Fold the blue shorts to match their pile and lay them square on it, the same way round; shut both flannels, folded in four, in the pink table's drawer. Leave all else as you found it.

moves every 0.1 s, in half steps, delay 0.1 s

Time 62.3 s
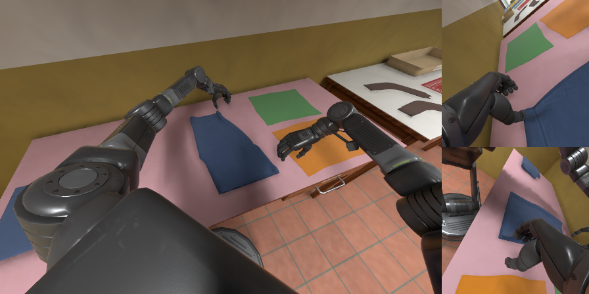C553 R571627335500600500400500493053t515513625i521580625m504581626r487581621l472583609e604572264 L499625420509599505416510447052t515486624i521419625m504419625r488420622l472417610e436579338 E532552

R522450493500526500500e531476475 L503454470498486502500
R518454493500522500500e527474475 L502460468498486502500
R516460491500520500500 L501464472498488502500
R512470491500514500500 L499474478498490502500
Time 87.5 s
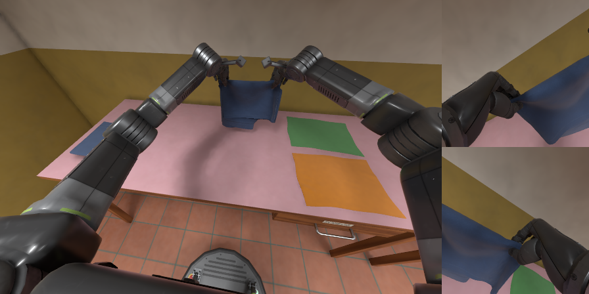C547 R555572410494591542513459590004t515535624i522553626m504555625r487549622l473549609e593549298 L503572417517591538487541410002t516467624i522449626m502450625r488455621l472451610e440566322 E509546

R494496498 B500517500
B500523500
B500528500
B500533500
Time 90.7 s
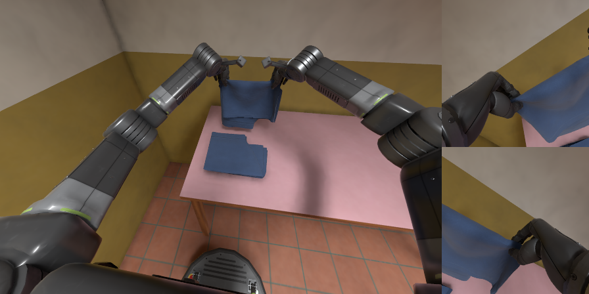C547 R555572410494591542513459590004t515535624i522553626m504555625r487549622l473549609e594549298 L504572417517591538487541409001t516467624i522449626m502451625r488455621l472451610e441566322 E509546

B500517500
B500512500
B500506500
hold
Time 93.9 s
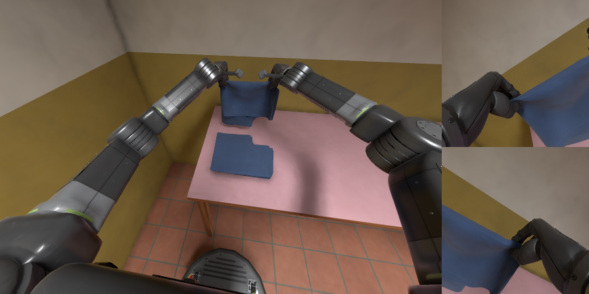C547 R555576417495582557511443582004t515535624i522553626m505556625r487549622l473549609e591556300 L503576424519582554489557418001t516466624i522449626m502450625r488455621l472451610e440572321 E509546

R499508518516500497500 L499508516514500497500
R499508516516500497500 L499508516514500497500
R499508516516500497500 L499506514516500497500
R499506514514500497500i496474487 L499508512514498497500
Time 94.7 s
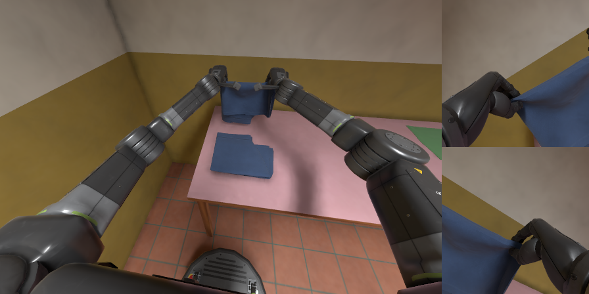C547 R554579425497571571510430571004t515536624i522553627m505556626r487549622l473549609e586565301 L503579431521571568491570429001t516466624i522449626m502450625r488455621l472451610e443577319 E509546

hold
hold
hold
hold
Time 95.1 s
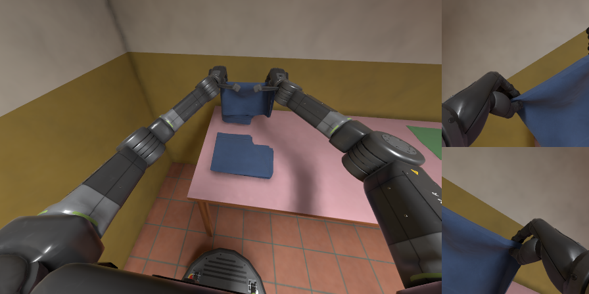C547 R554579425497570571510429570004t515536624i522553627m505556626r487549622l473549609e586565301 L503580432521570568491571430001t516466624i522449626m502450625r488455621l472451610e443578319 E509546

hold
hold
L498494496
hold
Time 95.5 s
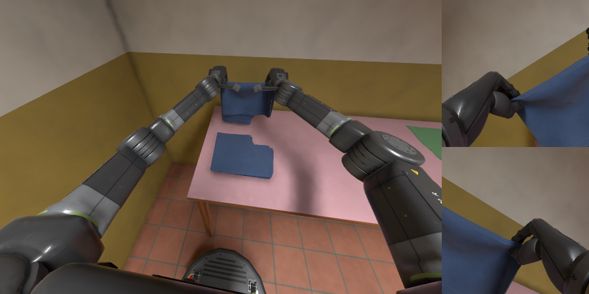C547 R554580425497570571510429570004t515536624i522553627m505556626r487549622l473549609e586565301 L503580432521570568491571430001t516466624i522449626m502450625r488455621l472451610e443578319 E509546

hold
hold
hold
R500496496
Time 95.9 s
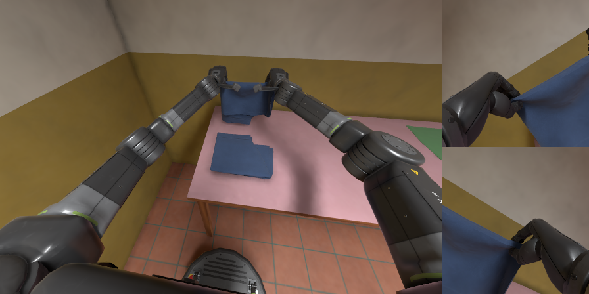C547 R554579425497570571510429570004t515536624i522553627m505556626r487549622l473549609e586565301 L503579432521570568491571430001t516466624i522449626m502450625r488455621l472451610e443578319 E509546

hold
R500496496500498498500
R500498494 L500498496500502500500
R500502494498496498500 L500502494498504502500
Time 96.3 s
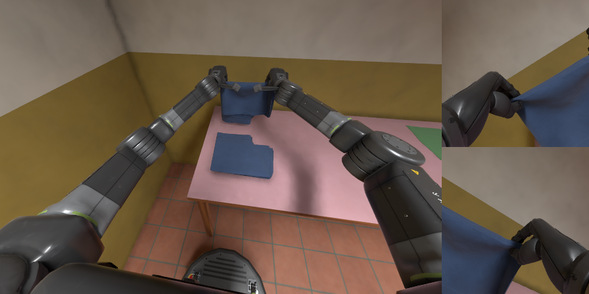C547 R554579425497570571509429570004t515536624i522553627m505556626r487549622l473549609e586565301 L503579432521570568491571430001t516466624i522449626m502450625r488455621l472451610e443578319 E509546

R500508492496494498500 L498506492498506504500
R500508490496492496500 L498510492498508504500
R499512488496490494500 L498514490496510504500
R499514486494488494500 L497514488496512504500
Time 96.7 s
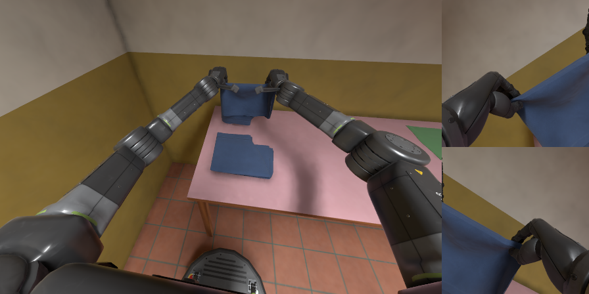C547 R554581424495572569504431572004t515536624i522553627m505556626r487549622l473549609e588565300 L503582431522572566486569429001t516466624i522449626m502450625r488455621l472451610e441577319 E509546

R499514486494488496500 L495512486496512504500
R499514484496488496500 L495514484496512504500
R497514482496488498500 L495514482496510504500
R499514482496490498500 L495514482498510502500
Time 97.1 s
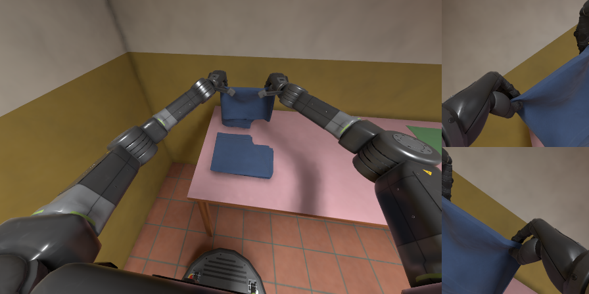C547 R554585421492574566496433574004t515536624i522553627m505556626r487549622l473549609e592563299 L502585428525575562478566429001t517466624i522449626m502450625r488455621l472451610e436577319 E509546

R499512480496490500500 L497514482498510502500
R497514480496490500500 L495514480496510502500
R499514478496490500500 L497514478496510502500
R497514478496490498500 L495512478496510500500
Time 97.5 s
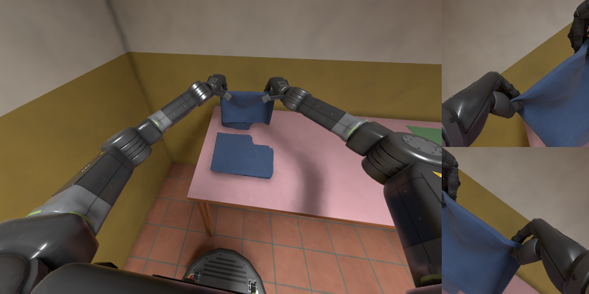C547 R554589418487576563491435576004t516536624i522553627m505556626r487549622l473549609e595563297 L502589425528576558472564429001t517466624i522449626m502451625r488455621l472451610e432577318 E509546

R497514476496490498500 L495514478496510500500
R497512478496490500500e514486491 L495510478498510500500
R497512478498490500500e512486495 L495510478498510502500
R497508480498492500500e510488494 L495508480498508502500
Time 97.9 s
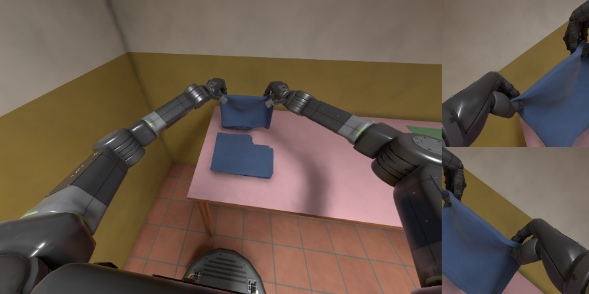C547 R554592414484578561485437577004t516536624i522553627m505556626r487549622l473549609e599561295 L502592421532578555467563430001t517466624i522449626m502451625r488455621l472451610e427577317 E509546

R497506482498494500500 L495504484498506500500
R499502486498496500500 L497504486498504500500
R500502492
hold
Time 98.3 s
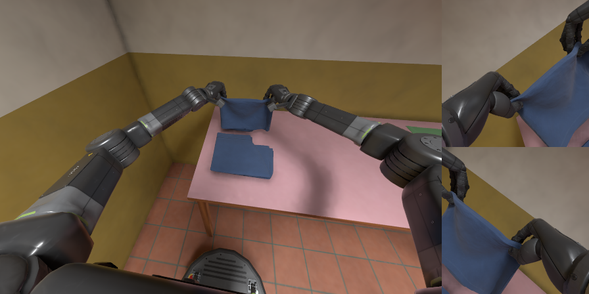C547 R553594412481579559482438577004t516536624i522553627m505556625r487548622l473549609e600560294 L501594419533579552464562430001t517466624i522449626m502451625r488455621l472451610e425577317 E509546

hold
hold
hold
hold
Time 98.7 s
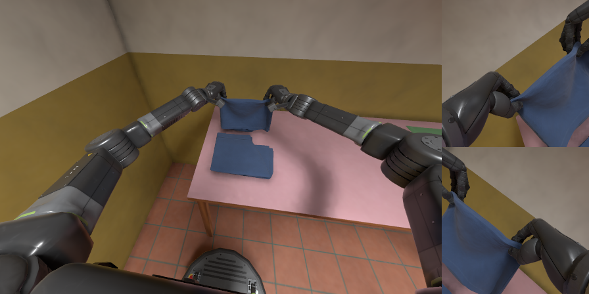C547 R553594412481579559482438577004t516536624i522553627m505556625r487548622l473549609e600560294 L501594418533579552464562430001t517466624i522449626m502451625r488455621l472451610e425577317 E509546

hold
hold
hold
hold
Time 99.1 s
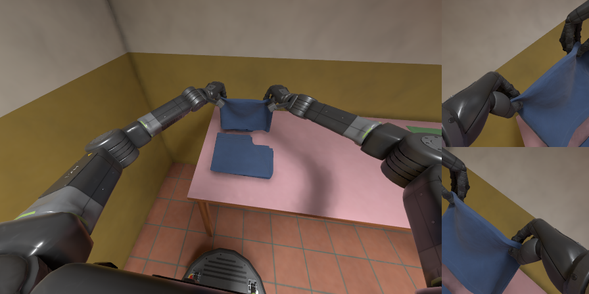C547 R553594412481579559482438577004t516536624i522553627m505556625r487548622l473549609e600560294 L501594419533579552464562430001t517466624i522449626m502451625r488455621l472451610e425577317 E509546

hold
hold
hold
hold
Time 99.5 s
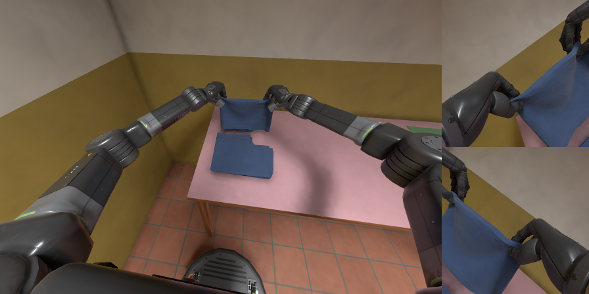C547 R553594412481579559482438577004t516536624i522553627m505556625r487548622l473549609e600560294 L501594419533579552464562430001t517466624i522449626m502451625r488455621l472451610e425577317 E509546

hold
hold
hold
R500500494 L500498494
